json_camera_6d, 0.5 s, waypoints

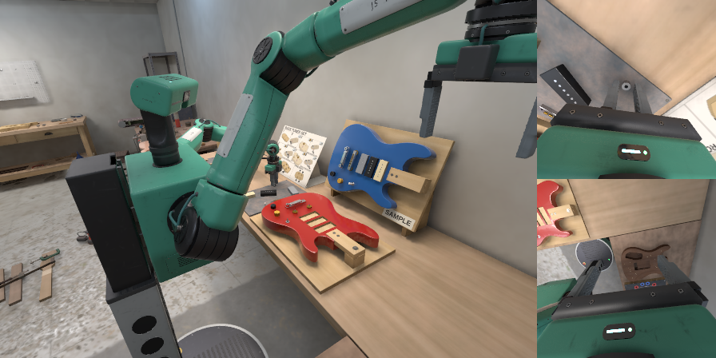R 277 -58 355, 6 91 41, 49 33 -81, 110. L 34 21 1480, 6 91 41, 54 -38 75, 27. Base. Camera 655, -6 -91 -41
{"right": {"position": [0.277, -0.058, 0.355], "rotation": [0.869, -0.252, 0.426, 0.491, 0.332, -0.805], "gripper": 0.110}, "left": {"position": [0.034, 0.021, 1.480], "rotation": [-0.839, -0.176, 0.515, 0.540, -0.379, 0.751], "gripper": 0.027}, "base": [0.000, 0.000, 0.000]}

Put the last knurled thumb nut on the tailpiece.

{"right": {"position": [0.277, -0.058, 0.355], "rotation": [0.869, -0.253, 0.425, 0.491, 0.333, -0.805], "gripper": 0.110}, "left": {"position": [0.034, 0.025, 1.481], "rotation": [-0.839, -0.176, 0.515, 0.541, -0.379, 0.751], "gripper": 0.000}, "base": [0.000, 0.000, 0.000]}
